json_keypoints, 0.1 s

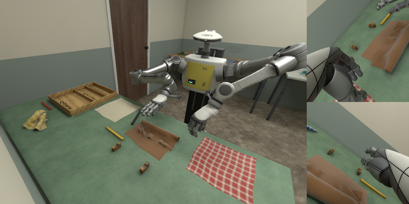R 665 -57 913, 43 -2 -90, 90 -3 43, 39, tips 31 105 101, 28 154 105, 5 166 110, -19 156 106. L 663 197 944, 0 0 -100, -89 45 0, 32, tips 15 -27 134, 25 -75 135, 6 -75 136, -11 -75 132. Base. Camera 1235 318 1410, -72 -49 -50, -58 82 3
{"right": {"points": [613.3, -55.0, 1021.6, 638.3, -56.0, 900.6, 691.6, -57.5, 926.0], "thumb": [30.5, 104.9, 100.8], "index": [28.5, 154.4, 104.6], "middle": [5.0, 165.9, 110.3], "ring": [-19.3, 156.5, 105.5]}, "left": {"points": [663.6, 197.1, 1064.1, 640.3, 208.9, 944.2, 686.5, 185.6, 944.1], "thumb": [14.6, -26.8, 134.4], "index": [25.0, -74.9, 135.4], "middle": [6.4, -74.5, 135.6], "ring": [-11.5, -74.9, 131.7]}, "base": [0.0, 0.0, 0.000]}

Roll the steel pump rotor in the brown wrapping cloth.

{"right": {"points": [610.9, -43.9, 996.6, 648.9, -45.0, 879.0, 699.2, -46.0, 910.1], "thumb": [30.5, 105.0, 100.8], "index": [28.6, 154.0, 105.4], "middle": [5.0, 165.8, 110.3]}, "left": {"points": [663.5, 197.0, 1064.1, 640.3, 208.7, 944.1, 686.4, 185.5, 944.0], "thumb": [14.8, -26.1, 134.4], "index": [25.0, -74.5, 135.3], "middle": [6.4, -74.7, 135.6], "ring": [-11.5, -75.3, 131.7]}, "base": [0.0, 0.1, 0.000]}
